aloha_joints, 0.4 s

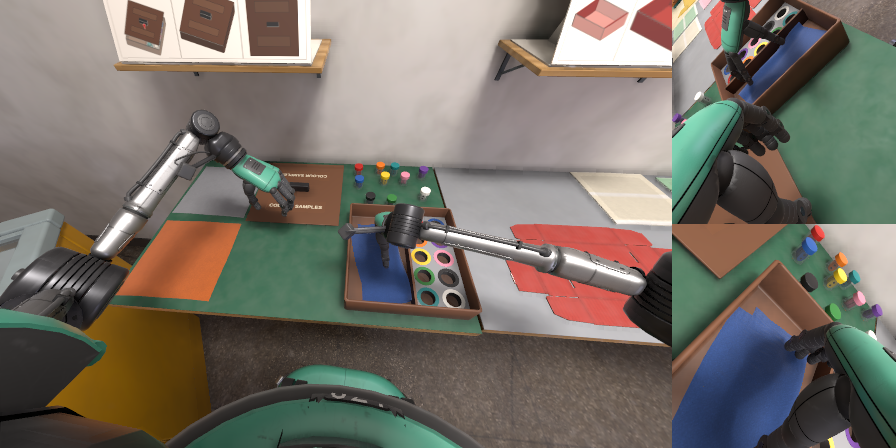R joints 66 37 -88 111 28 -76 71, 462 -59 58, -3 -10 -99, 99 14 -5, 96, tips 15 -12 123, 21 106 124, 4 107 125, -13 107 121, -29 105 102. L joints 41 40 -23 86 85 -97 -72, 482 236 137, 0 0 -100, 9 100 0, 60, tips 15 -10 124, 21 -84 125, 4 -84 125, -13 -85 122, -28 -87 110. Torso joints 272. Base. Head 8 46. Camera 120 11 559, 62 10 -78, 14 -99 -1
[0.711, 0.707, -0.404, 1.503, 1.478, -1.694, -1.262, 0.62, 0.015, -0.010, 0.124, 0.021, -0.084, 0.125, 0.004, -0.084, 0.125, -0.013, -0.085, 0.122, -0.028, -0.087, 0.110, 1.154, 0.649, -1.539, 1.931, 0.489, -1.325, 1.240, 1.00, 0.015, -0.012, 0.123, 0.021, 0.106, 0.124, 0.004, 0.107, 0.125, -0.013, 0.107, 0.121, -0.029, 0.105, 0.102, 0.272, 0.000, 0.000, 0.000, 0.140, 0.803]

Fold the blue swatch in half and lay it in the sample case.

[0.710, 0.706, -0.405, 1.502, 1.477, -1.693, -1.264, 0.63, 0.015, -0.010, 0.124, 0.021, -0.084, 0.125, 0.004, -0.084, 0.125, -0.013, -0.085, 0.122, -0.028, -0.087, 0.110, 1.144, 0.581, -1.568, 1.838, 0.466, -1.289, 1.254, 1.00, 0.015, -0.012, 0.124, 0.021, 0.106, 0.124, 0.004, 0.106, 0.125, -0.013, 0.107, 0.121, -0.029, 0.105, 0.103, 0.272, 0.000, 0.000, 0.000, 0.141, 0.803]
